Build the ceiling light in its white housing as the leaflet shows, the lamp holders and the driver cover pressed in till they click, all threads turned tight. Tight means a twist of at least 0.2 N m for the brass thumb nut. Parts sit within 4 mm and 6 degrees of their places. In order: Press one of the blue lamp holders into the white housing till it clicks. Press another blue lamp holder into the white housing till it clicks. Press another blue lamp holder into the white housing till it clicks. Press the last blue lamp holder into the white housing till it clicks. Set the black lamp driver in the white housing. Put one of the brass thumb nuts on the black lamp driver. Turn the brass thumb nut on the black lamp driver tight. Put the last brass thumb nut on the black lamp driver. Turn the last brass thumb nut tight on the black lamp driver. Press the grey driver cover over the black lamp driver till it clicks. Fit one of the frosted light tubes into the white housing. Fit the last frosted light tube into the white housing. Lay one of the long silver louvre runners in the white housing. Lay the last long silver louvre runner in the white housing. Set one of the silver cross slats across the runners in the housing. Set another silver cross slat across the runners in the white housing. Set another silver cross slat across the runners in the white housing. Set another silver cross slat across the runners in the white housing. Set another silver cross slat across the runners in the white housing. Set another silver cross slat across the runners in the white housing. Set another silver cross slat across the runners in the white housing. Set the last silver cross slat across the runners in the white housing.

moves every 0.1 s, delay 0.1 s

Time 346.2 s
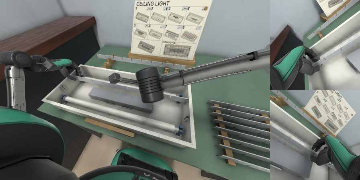C552 R511581313503599512528488595020t515529625i524564625m506564625r490540566l478539559e583511271 L412581343503599511473511404020t515471625i524436625m506436625r490460566l479460559e399588249 E518542

R503474513499501500500 L504474514498501502500
R504468523 L508469523497501502500
R507472534 L512472535496501502500
R510479544499501500500e499496499 L514478544497501502500
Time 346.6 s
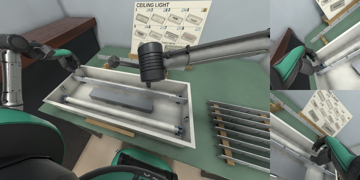C551 R513570322503599511529489595020t515529625i524564625m506564625r490540566l478539559e585508269 L415570352501600507471507404020t515471625i524436625m506436625r490460566l478461560e393577263 E518542

R512487550e494500503 L514485551
R513492553e493506506 L514491553501501499500
R515498553499500500500e492510508 L515496554503502498500
R516500554e488509509 L516498555504502497500
